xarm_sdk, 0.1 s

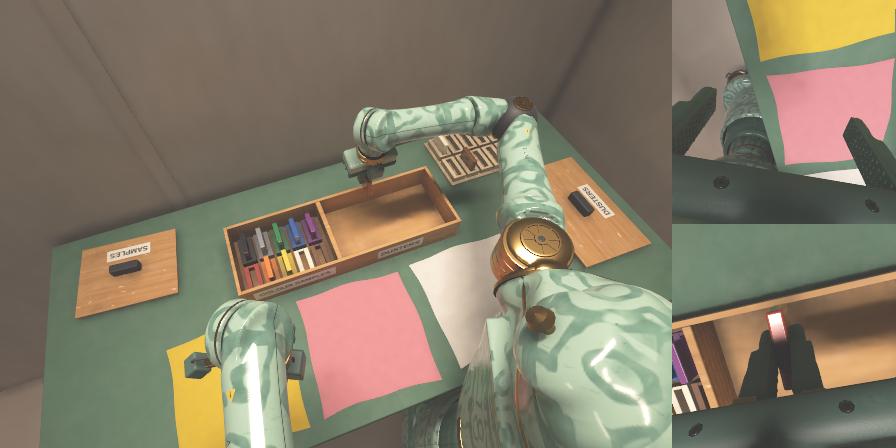R 370 -525 147, 10 -24 -97, -91 -42 1, 12. L 474 -32 256, 0 0 -100, 0 -100 0, 110. Base. Camera 356 78 870, 8 -54 -84, -99 -9 -4
right.set_servo_cartesian([370.2, -524.5, 147.4, 179.2, -14.9, -65.0])
right.set_gripper_position(91)
left.set_servo_cartesian([474.2, -31.7, 256.1, -179.9, 0.1, 0.0])
left.set_gripper_position(850)
base.move(0.0, 0.0, 0.0)

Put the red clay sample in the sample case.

right.set_servo_cartesian([412.1, -487.1, 147.8, 179.5, -14.9, -65.0])
right.set_gripper_position(68)
left.set_servo_cartesian([474.5, -31.4, 256.2, -180.0, 0.1, 0.0])
